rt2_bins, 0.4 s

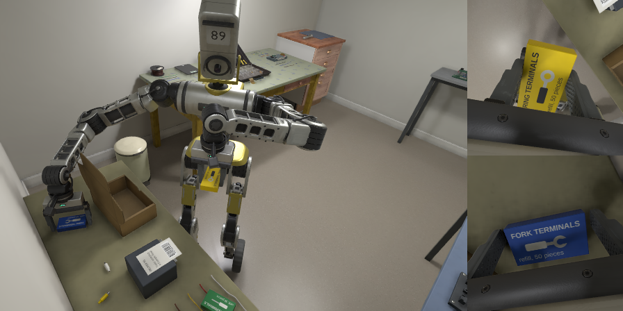R 485 -414 15, 12 6 -99, 45 -89 0, 105. L 429 70 289, 0 0 -100, 0 -100 0, 51. Base. Camera 1027 189 843, -80 -8 -60, -16 98 8

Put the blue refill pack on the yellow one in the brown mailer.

0 128 128 132 128 128 128 60 128 128 128 128 128 128 148 128 128 128
